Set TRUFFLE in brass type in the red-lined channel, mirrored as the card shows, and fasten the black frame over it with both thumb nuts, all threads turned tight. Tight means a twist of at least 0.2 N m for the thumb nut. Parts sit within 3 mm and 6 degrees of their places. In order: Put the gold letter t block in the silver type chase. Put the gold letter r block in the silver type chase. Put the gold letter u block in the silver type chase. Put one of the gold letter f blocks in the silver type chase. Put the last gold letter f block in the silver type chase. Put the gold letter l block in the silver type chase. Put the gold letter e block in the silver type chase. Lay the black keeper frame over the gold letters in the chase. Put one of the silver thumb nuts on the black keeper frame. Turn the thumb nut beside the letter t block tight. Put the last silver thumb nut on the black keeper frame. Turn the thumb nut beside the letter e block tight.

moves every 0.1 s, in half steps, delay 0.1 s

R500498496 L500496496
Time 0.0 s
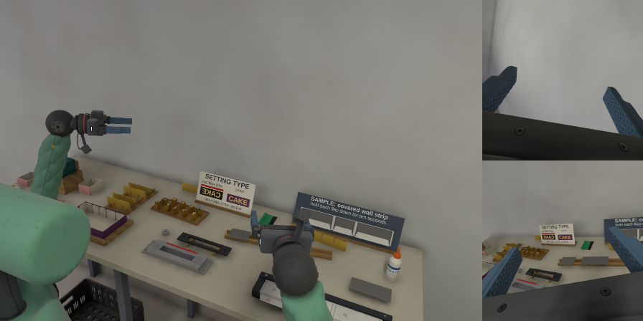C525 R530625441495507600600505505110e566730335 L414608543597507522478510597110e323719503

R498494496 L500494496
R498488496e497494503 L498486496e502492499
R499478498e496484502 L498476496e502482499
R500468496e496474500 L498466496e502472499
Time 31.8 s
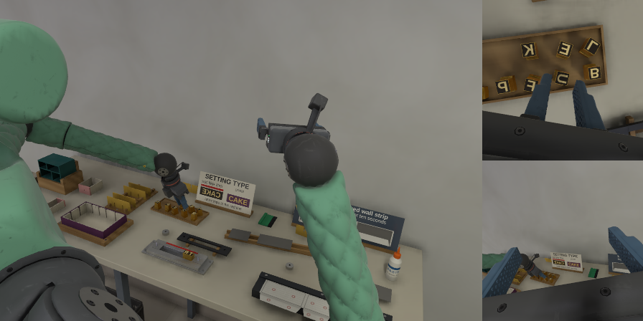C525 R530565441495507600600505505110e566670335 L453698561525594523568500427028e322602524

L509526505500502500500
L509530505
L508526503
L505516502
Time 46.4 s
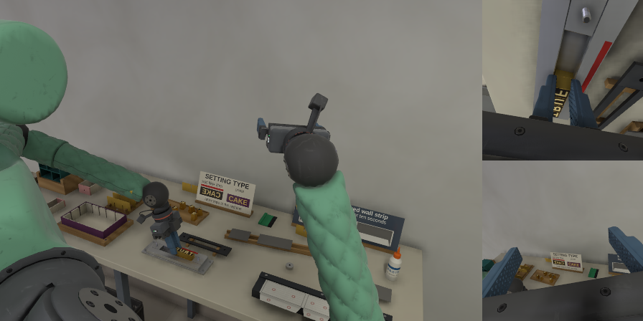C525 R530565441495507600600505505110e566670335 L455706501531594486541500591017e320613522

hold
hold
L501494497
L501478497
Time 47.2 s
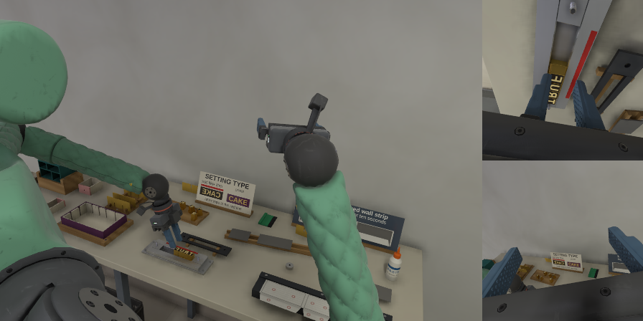C525 R530565441495507600600505505110e566670335 L455698505529595489543497590028e318610521

L484468602536514520500e522488512
L482478613540518524500e526490515
L480484614537518526500e532498515
L479488617527520530500e537500517
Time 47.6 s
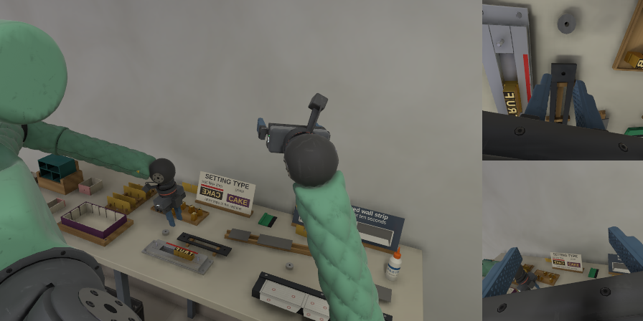C525 R530565441495507600600505505110e566670335 L451692528515598511555483582028e320606523

L477494613516520534500e550502521
L477502607512518539500
L478506600508516540500
L483512580507512532500
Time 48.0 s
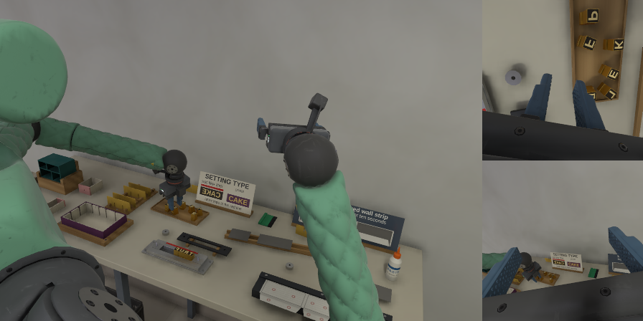C525 R530565441495507600600505505110e566669335 L446692552492597521570490571028e328606526

L487518564505510524500
L489522541503508514500
L496520521502504506500
L498510505501502502500
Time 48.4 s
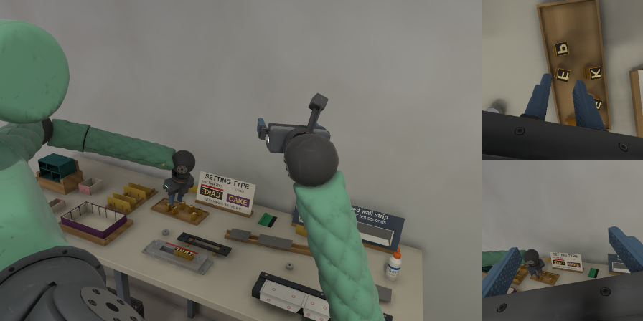C525 R530565441495507600600505505110e566669335 L444697565479595524575500566028e336608529

L499502498
hold
hold
L498506501503500501500
L495516504
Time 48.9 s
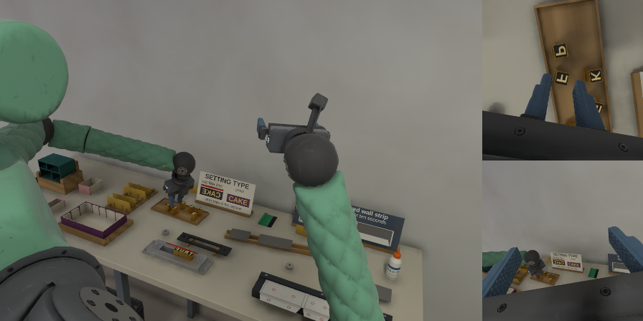C525 R530565441495507600600505505110e566669335 L444698565479595525576500566028e336609529

L493526505
L492530506
L492526506
L494516502
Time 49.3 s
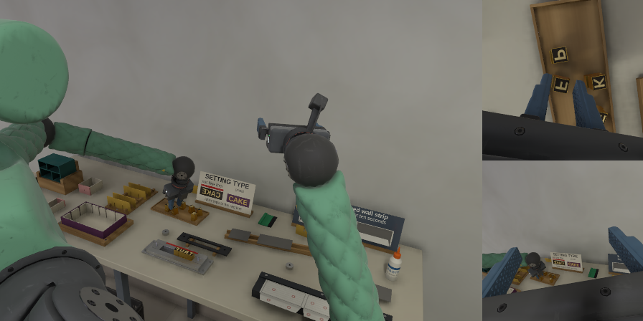C525 R530565441495507600600505505110e566669335 L442704567478594525575500566028e337610529

hold
L501498497
L501496497500500500472
hold
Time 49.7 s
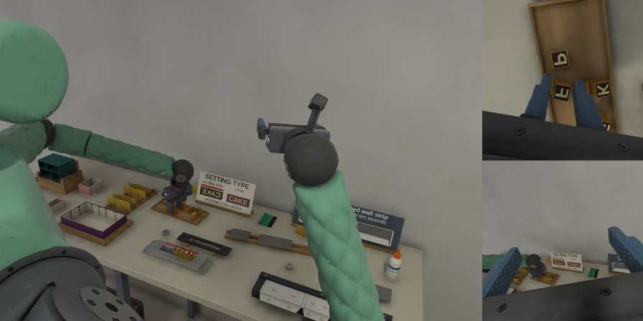C525 R530565441495507600600505505110e566669335 L442707568478594526576500566028e337611529

hold
hold
hold
hold
L499484498
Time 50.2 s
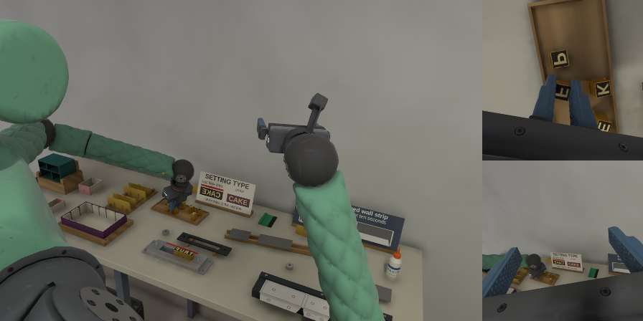C525 R530565441495507600600505505110e566669335 L442707568478594525576500566017e337611529

L501468497
L503452492502498499500
L502448480
L504458453501492493500e498490501
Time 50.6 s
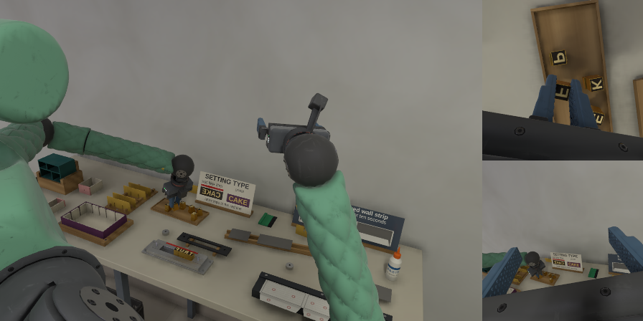C525 R530565441495507600600505505110e566669335 L442700567478594526575499566017e336610529

L511478428501488487500e493494499
L515488416503486481500
L515494411502486478500
L514494414499486477500
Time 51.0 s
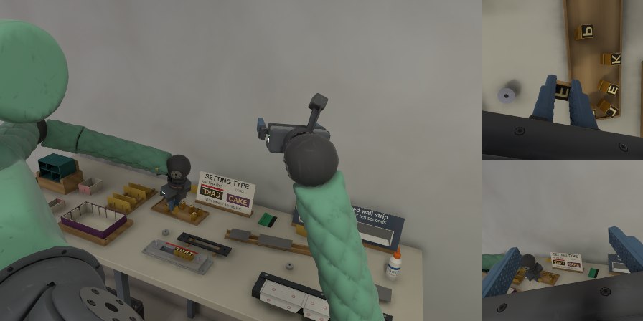C525 R530565441495507600600505505110e566669335 L445696551486596526568490572017e332607527

L512494415499486481500
L512496415498486490500
L509496412496484500500
L506496411494482511500
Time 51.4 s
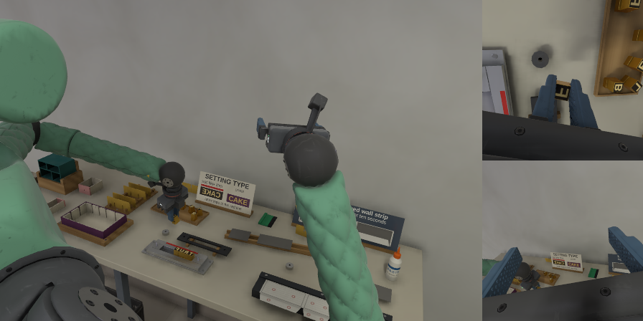C525 R530564441495507600600505505110e566669335 L447695533494597524559484579017e328609526

L505496412493480520500e569520519
L504496416493482525500
L504498420495482524500
L502498432496484517500
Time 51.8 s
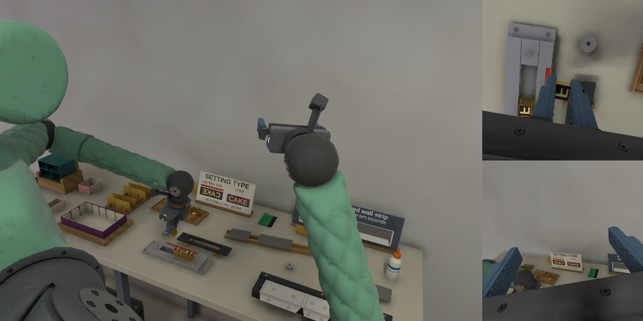C525 R530565441495507600600505505110e566670335 L449695515478596517548496587017e339612529

L503498445498488512500
L502500458499492507500
L501504471
L501502487500498500500
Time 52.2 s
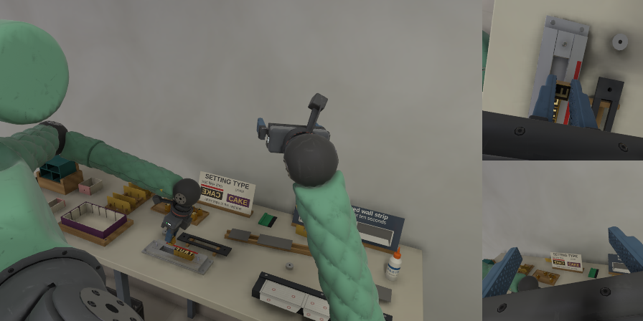C525 R530565441495507600600505505110e566669335 L449696505469594514541500591017e347617530

hold
hold
hold
L501500497
L501504497
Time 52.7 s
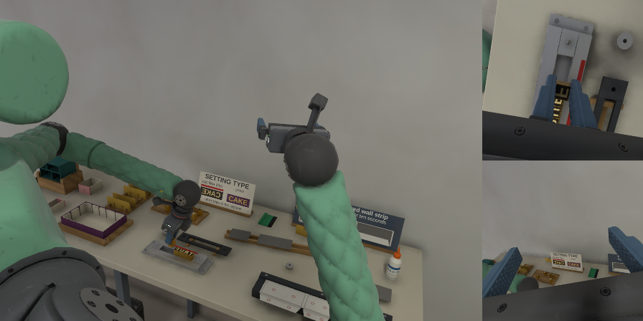C525 R530565441495507600600505505110e566669335 L449697504469594514541500591017e348617530

L499510498
L498514496
L500516496
L502516495
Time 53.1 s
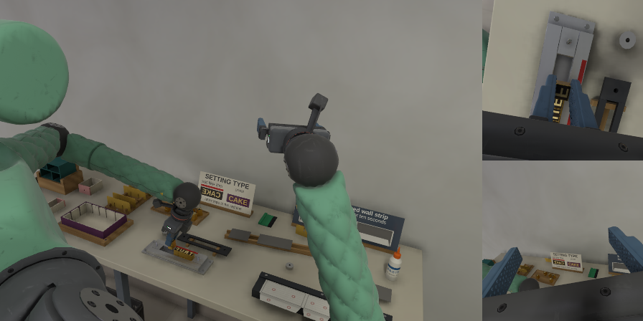C525 R530565441495507600600505505110e566669335 L449699504469594514541500591017e348618530

L503514497
L503510497
L501510497
L499510498
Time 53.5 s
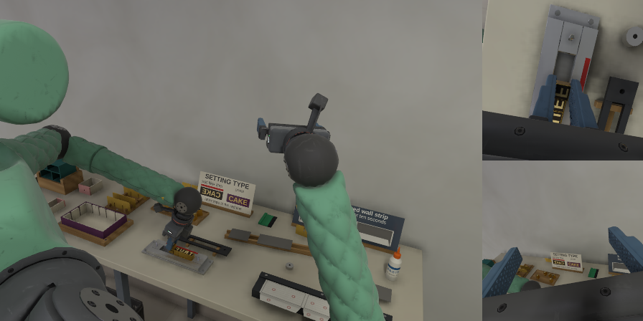C525 R530565441495507600600505505110e566669335 L450703503469594514541500591017e349620530

L499508498
L499506498
hold
hold
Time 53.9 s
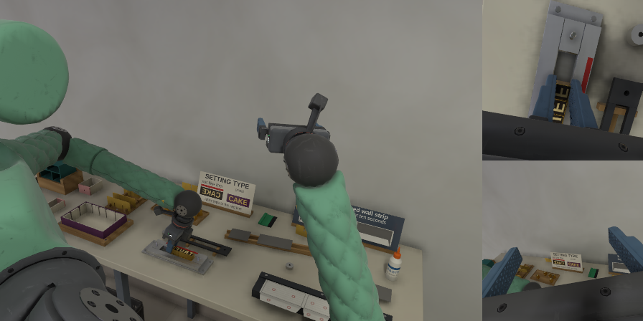C525 R530565441495507600600505505110e566669335 L450706504469594514541500591017e350621530

L501498497
hold
L501498497500500500510
L499498498500500500508
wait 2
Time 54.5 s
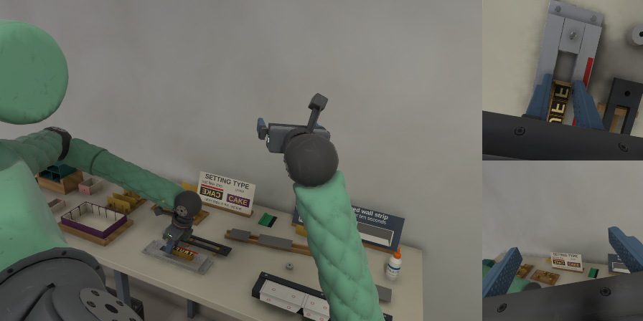C525 R530565441495507600600505505110e566669335 L450706504469594514541500591025e350621530

L500492496
L500474496
L501456502502496499500
L506450519508480494500
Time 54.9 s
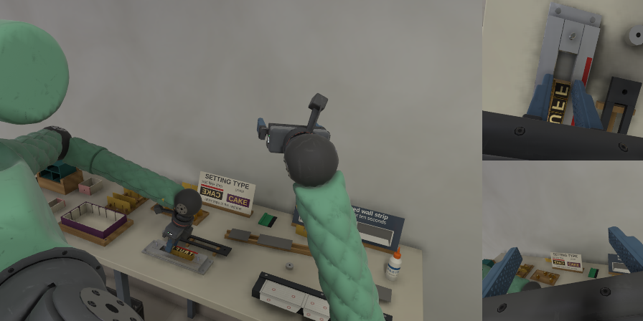C525 R530565441495507600600505505110e566669335 L450703504469594514541500591025e350621530

L512456534512462487500e493480503
L517464547515448479500
L518474553517442473500
L518482555516440470500
